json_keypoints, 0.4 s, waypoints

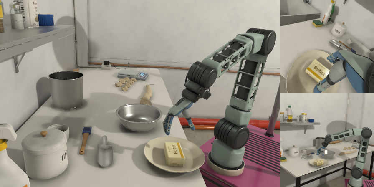R 704 -107 986, -2 24 -97, 75 -64 -18, 81, tips 13 -7 104, 18 86 105, 3 86 105, -10 86 102, -23 83 88. Camera 1361 289 1392, -69 -64 -34, -69 72 5
{"arm": {"points": [705.9, -136.0, 1102.5, 666.3, -74.3, 995.0, 741.4, -138.9, 977.4], "thumb": [12.6, -7.5, 104.2], "index": [17.7, 85.9, 104.9], "middle": [3.3, 86.2, 105.2], "ring": [-10.4, 86.5, 102.2], "little": [-23.0, 83.0, 88.3]}}

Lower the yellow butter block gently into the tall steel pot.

{"arm": {"points": [719.2, -142.6, 1069.8, 680.9, -78.9, 962.9, 754.3, -145.3, 944.5], "thumb": [12.6, -7.4, 104.3], "middle": [3.3, 86.4, 105.3], "ring": [-10.5, 86.5, 102.2], "little": [-23.7, 86.0, 87.2]}}
